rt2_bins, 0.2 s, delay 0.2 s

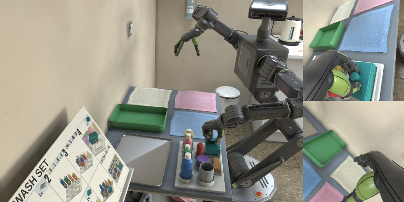R 426 27 342, 0 0 -100, 100 0 0, 96, tips 15 -12 123, 21 106 124, 4 106 125, -13 107 122, -28 104 102. L 360 447 78, -1 0 -100, -49 87 0, 16, tips 15 -31 124, 24 -62 125, 6 -61 125, -10 -43 56, -22 -42 51. Base. Camera 690 1441 818, -5 -88 -47, -100 5 1

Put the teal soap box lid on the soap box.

0 128 128 128 128 128 128 0 128 128 128 128 128 128 128 128 128 128 128 128 128 128 128 128 128 128 128 128 128 152 128 131 129 128 128 128 128 128 128 128 129 132 128 128 130 128 128 128
